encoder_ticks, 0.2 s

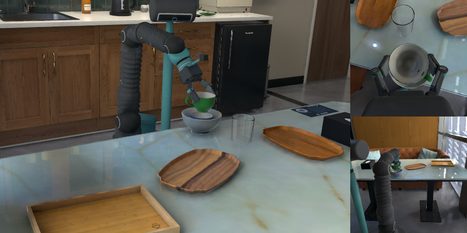R joints -42 0 93 19 46 152, 452 424 129, 33 61 -72, 88 -47 1, 84. Torso joints 140. Camera 2038 655 591, -93 -20 -32, -22 97 5
1571,2043,3112,2261,2573,3778,84,140

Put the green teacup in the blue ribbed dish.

1572,2042,3142,2271,2546,3764,71,140
